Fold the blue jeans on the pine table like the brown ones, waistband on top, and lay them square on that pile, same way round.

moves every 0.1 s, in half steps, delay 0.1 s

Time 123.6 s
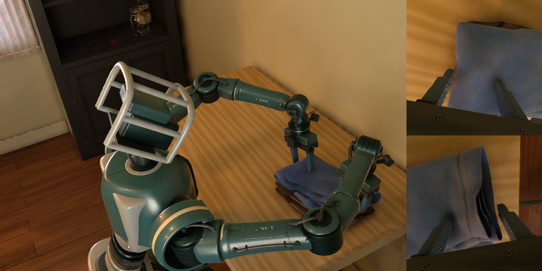C536 R584742479495599512550513415079e544695412 L555744526507598484550483415067e482681561

R505498492497500499500 L498500505504500500500
R504498494497500499509 L496500506504500500507
R505500492497500499500 L497500508503500501500
R505500492497500499500 L497500508
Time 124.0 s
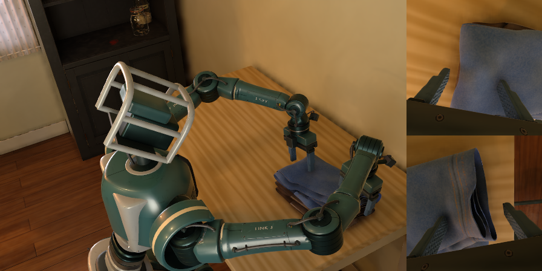C536 R585741478495599510550511414095e543694411 L555743527507599487550485415080e482680561

L497500503501500502500
R499498498 L498498501
R500492500 L500492500
R500484500 L500484500
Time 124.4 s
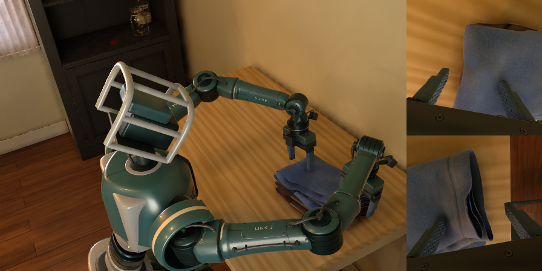C536 R586741477496600509550510414096e543694411 L554743528506599488551486415080e482680561

R500476500 L500476500
R502472499 L498472501
R502470499 L499470503
R501470497 L499470503
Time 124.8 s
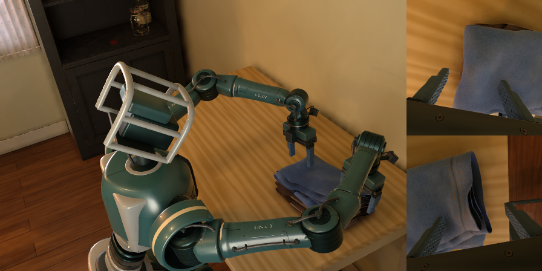C536 R586736476496600509550510414096e543692412 L554738528506599488551486415080e481677561

R499468498 L500470500
R499468498 L500468500
R502470499 L499468503
R502470499 L499470503
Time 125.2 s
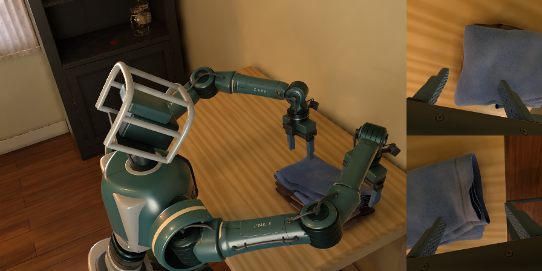C536 R586730476496599509551510414096e543689413 L554732528506599487551486415080e481676560

R502474499 L500476500
R502482499 L500482500
R500490500 L500490500
L500496500
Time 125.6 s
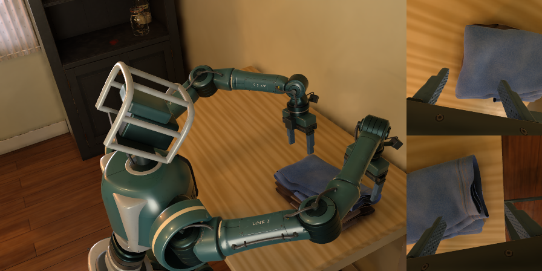C536 R586724476496599509550510414096e542687414 L554726529506599487551486415080e480674559

R500500500
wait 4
R500502500
hold
hold
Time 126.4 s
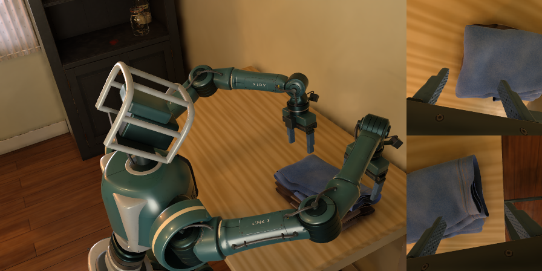C536 R586724476496599509550510414096e542687414 L554726529506599487551486415080e480674559

hold
R495494498502500495500 L494494502502500495500
R489490494503502492500 L490488502503500492504
R482484492506502489500 L486484503504500488500
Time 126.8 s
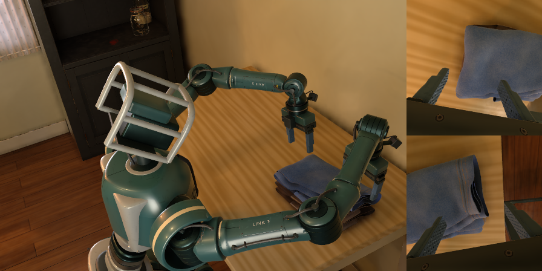C536 R585723475498599510551510414096e542687413 L553725529508599489550486415081e479673560

R480484493508502486503 L484482504505498485503
R477480492507504484500 L480478504507498484500
R473476491508504482500 L477476502506500483503
R470478490510504481500 L475476503508500482500e456464519
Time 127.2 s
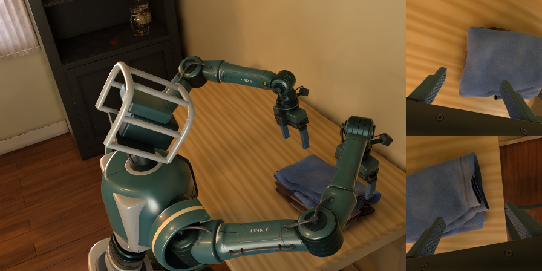C536 R581719474510598515549508413099e540686404 L549721530519598493549484414090e473668565

R470478490510504481503 L474476504508498482503
R469480491510504481500 L473476502508498482500
R469480491509504479500e479492457 L472478500507498480503
R467482492509504479500 L473480498507498480500
